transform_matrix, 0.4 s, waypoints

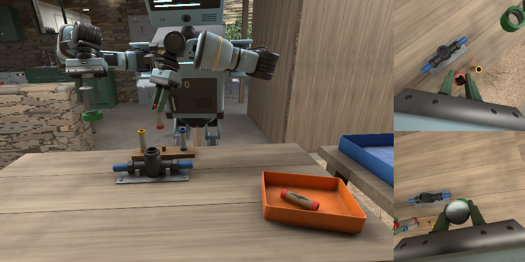R 583 -253 242, 46 10 -88, 20 -98 -1, 39. L 526 -53 199, 29 -28 -91, -69 -73 1, 25. Camera 1199 158 380, -92 -11 -36, -11 99 -3
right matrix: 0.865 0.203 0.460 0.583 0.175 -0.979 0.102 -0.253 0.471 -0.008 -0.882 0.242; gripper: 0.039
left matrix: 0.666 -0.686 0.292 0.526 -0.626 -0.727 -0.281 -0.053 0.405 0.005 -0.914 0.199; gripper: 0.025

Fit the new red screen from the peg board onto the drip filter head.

right matrix: 0.865 0.203 0.459 0.583 0.176 -0.979 0.103 -0.253 0.471 -0.008 -0.882 0.242; gripper: 0.030
left matrix: 0.731 -0.596 0.331 0.593 -0.546 -0.803 -0.241 -0.042 0.410 -0.005 -0.912 0.189; gripper: 0.019
